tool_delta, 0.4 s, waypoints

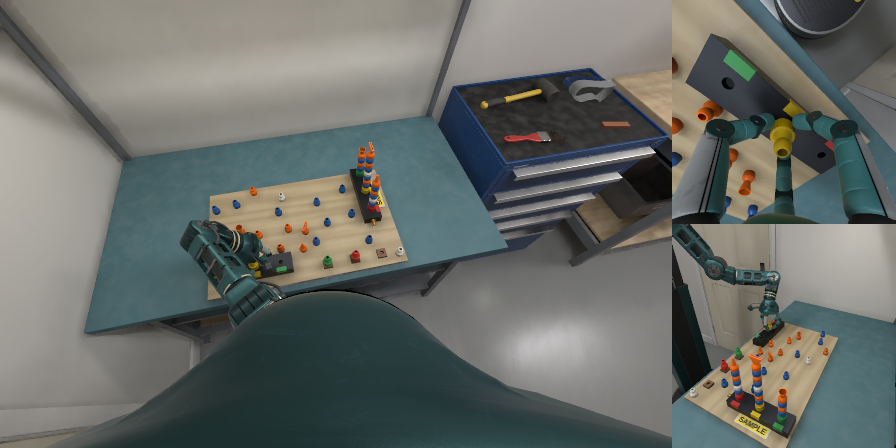R -251 809 336, 0 100 -1, -91 0 -41, 27, tips 0 -22 151, 18 10 151, -20 11 151. Base. Camera 869, 0 86 51, 100 0 0

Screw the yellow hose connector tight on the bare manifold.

R500500499500499403498t500501500i500500500m501499499 B500500500
